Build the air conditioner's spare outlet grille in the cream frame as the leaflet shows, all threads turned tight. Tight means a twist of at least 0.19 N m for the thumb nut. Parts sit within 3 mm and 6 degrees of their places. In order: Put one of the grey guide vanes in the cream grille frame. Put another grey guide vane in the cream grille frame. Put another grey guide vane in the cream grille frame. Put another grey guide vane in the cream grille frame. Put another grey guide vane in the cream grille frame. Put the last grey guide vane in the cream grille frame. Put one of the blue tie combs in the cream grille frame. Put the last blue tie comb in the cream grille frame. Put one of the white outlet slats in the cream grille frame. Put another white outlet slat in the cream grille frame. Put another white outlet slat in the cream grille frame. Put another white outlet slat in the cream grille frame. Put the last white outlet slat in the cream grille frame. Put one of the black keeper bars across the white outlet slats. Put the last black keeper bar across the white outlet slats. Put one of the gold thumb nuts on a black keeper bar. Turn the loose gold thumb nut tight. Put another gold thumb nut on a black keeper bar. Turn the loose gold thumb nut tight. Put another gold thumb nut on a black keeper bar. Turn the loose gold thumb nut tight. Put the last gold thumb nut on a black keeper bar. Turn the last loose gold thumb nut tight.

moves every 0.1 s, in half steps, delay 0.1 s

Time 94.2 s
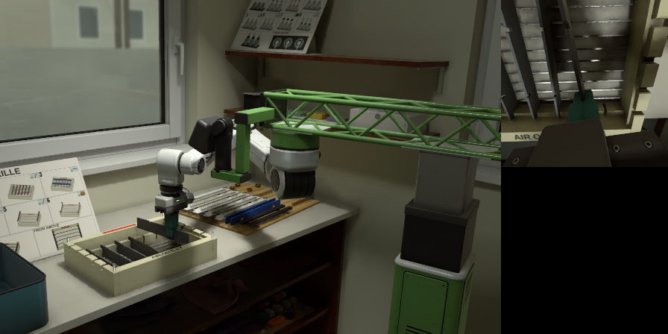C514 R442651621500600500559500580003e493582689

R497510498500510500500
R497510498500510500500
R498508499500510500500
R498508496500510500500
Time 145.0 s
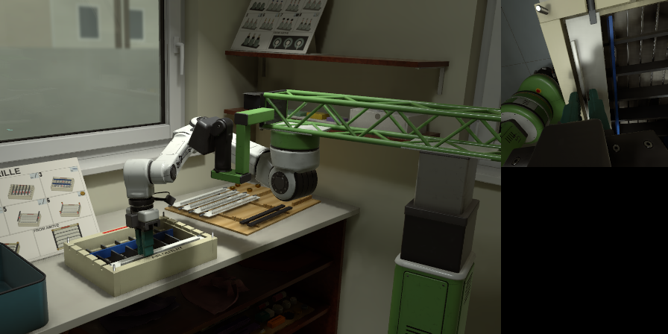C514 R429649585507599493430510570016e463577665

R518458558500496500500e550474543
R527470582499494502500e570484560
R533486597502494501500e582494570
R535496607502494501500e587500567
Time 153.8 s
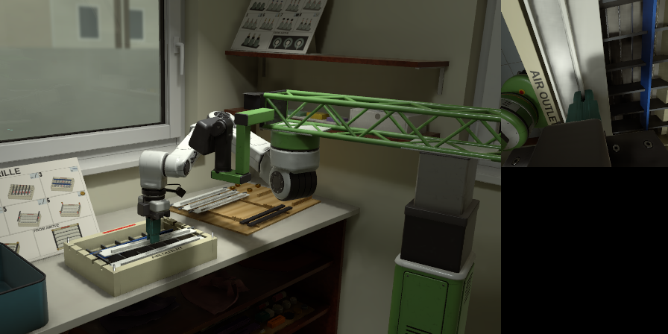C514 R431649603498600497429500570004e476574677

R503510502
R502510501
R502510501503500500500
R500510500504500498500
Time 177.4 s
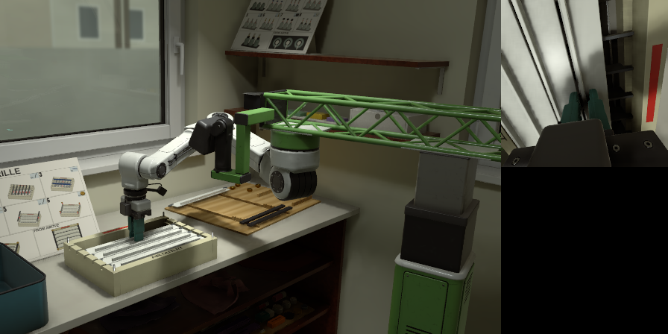C514 R415653619500600500429500571016e476575677

R501480498
R502462504e508472496
R503450522500498500500
R506450548
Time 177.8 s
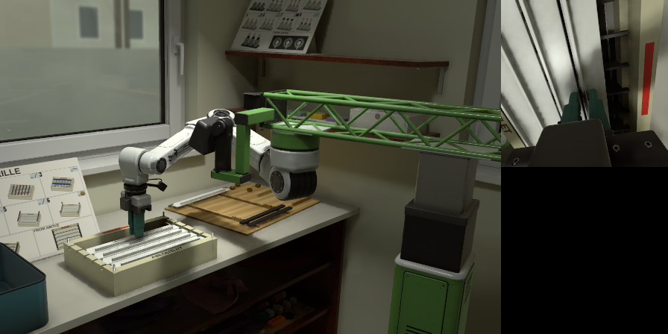C514 R416648619500600501429500571016e477573677

R509462579498496499500
R512476601500494500500e563494537
R517490611500494500500e567498538
R520496610500494500500e564506535
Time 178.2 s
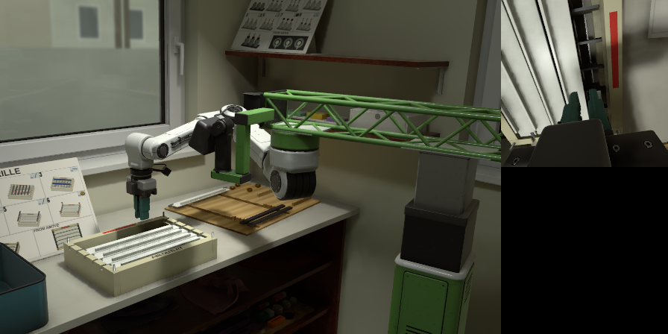C514 R417641637500600500427500568016e487569682

R524502611e562512534
R528506609500496500500e563512530
R532508607e563512527
R534508609501498498500e557512522
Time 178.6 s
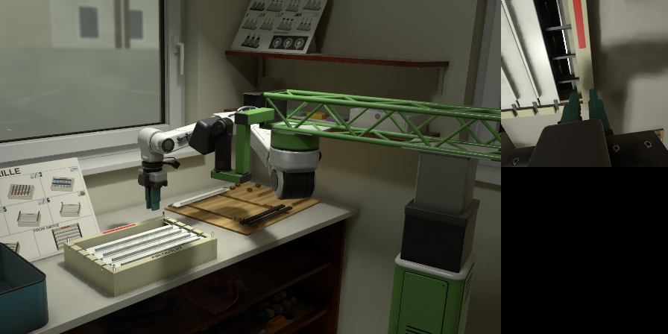C514 R423642660500600499425500566016e501571690

R535508607501498498500e556512519
R536510605e555516518
R536510605502498501500e552516515
R538512607502498501500e548516513
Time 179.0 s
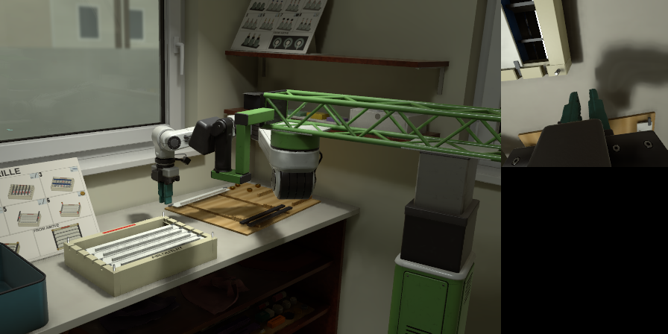C514 R430644683501600500424501565016e513574694

R539512605500498500500e543518511
R539512605500498500500e537516509
R538512604e531514506
R539512605
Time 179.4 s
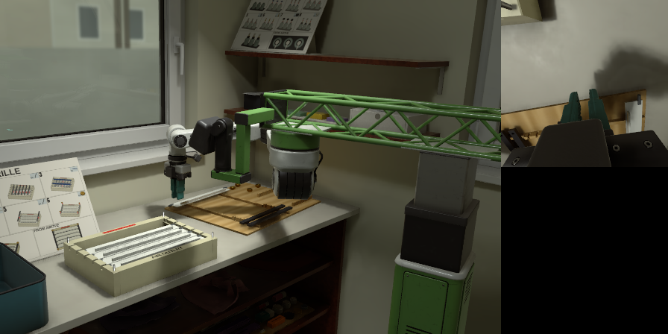C514 R438646705500600499423500564016e522578697

R538512607501498498500
R538512607e509524505
R536512605e503520502
R538514604e492520504
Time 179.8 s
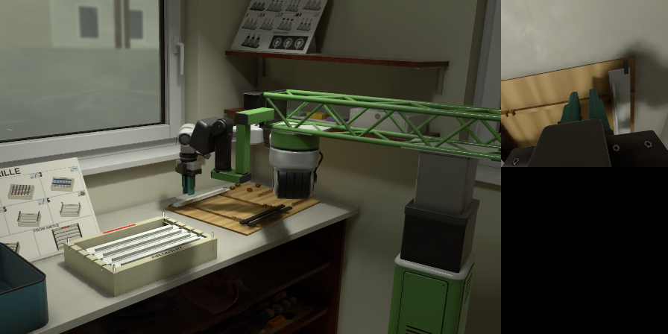C514 R446649728501600500422501563016e526583698

R535514604e483522502
R534514606502498501500e474524500
R532516602e462530500
R529516592e451528497
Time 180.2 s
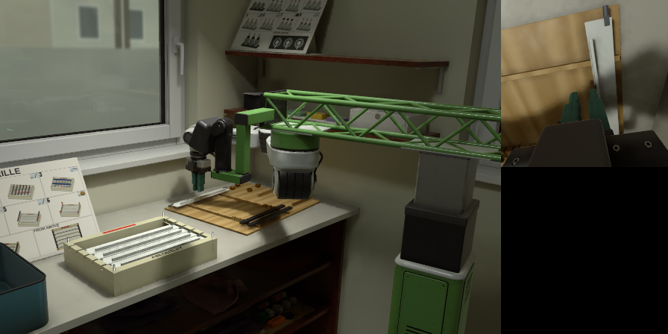C514 R453652747500600499422501562016e523587698

R521516567
R512512543
R504506521
hold
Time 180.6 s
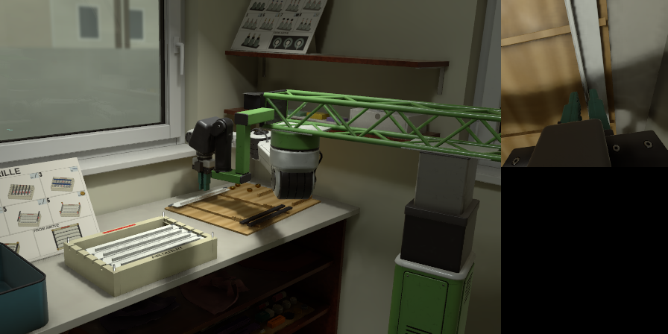C514 R458656763500600499422501562016e514593697

hold
hold
hold
hold
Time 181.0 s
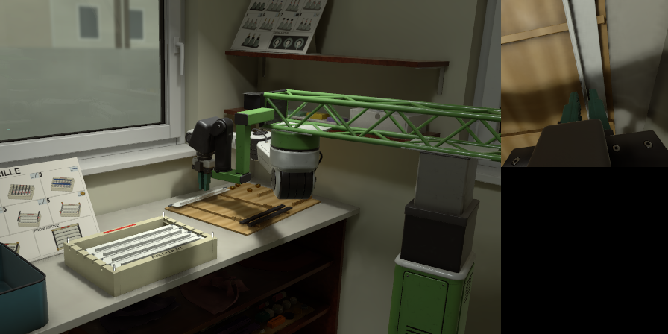C514 R458656763500600500422500562016e513593697

hold
R499498502
hold
hold
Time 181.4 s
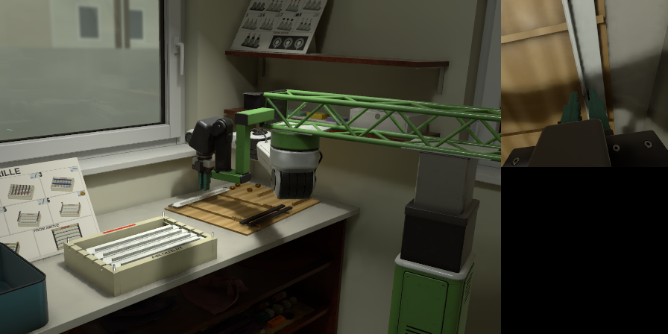C514 R458655764500600500422500562016e512593697

hold
R500518500
R500536500
R500542500
